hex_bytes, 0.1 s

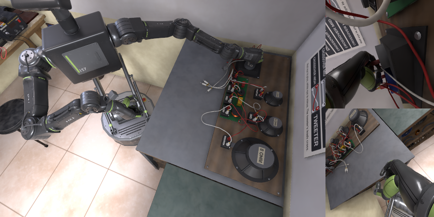R -163 634 369, 46 49 74, 42 62 -67, 11, tips 18 28 107, 18 65 107, 7 44 74, -10 40 66, -22 39 59. L 489 733 711, 67 38 63, -70 5 71, 0, tips 13 -36 105, 18 -55 109, 7 -45 63, -10 -43 56, -22 -41 51. Base. Camera 807, -8 88 46, 100 9 0

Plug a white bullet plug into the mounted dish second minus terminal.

800800800800800800E258008008008008008008008008008008008008008008008017FC806800800800FFF800800800800800800800800800800800800800800800800800800
